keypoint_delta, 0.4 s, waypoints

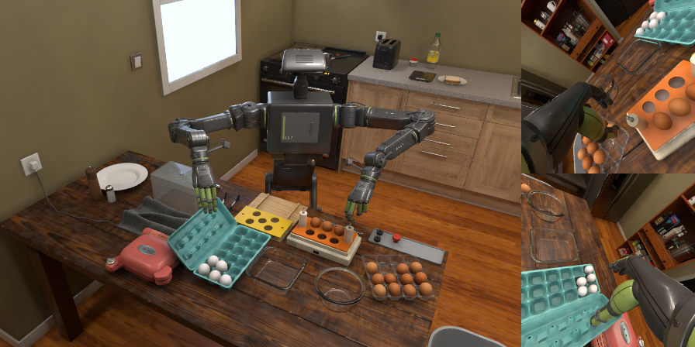R -177 854 1224, 1 100 0, 29 0 -96, 96, tips 15 -12 123, 21 106 124, 4 106 125, -13 107 122, -28 104 102. L 360 942 1251, 2 99 -14, 64 10 77, 43, tips 15 -18 124, 24 -76 125, 7 -76 126, -10 -40 66, -21 -39 60. Base. Camera 1910, 0 52 86, 100 -1 0

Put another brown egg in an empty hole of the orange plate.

R500500500 L529521445487502489543491474t500500500i500500500m500500500r500500500l501500499 B500500500
